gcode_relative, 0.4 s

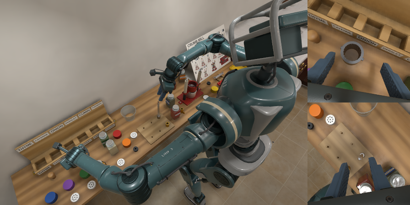R 397 158 210, 17 30 -94, 86 -51 0, 37. L 449 677 108, 58 14 -80, 22 -98 -1, 84. Base. Camera -95 575 905, 52 -39 -76, -64 -77 -4

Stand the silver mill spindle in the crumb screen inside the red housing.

T2 G91 G1 X0.6 Y17.9 Z-19.1 A-0.4 B-1.0 C3.2 S83.6
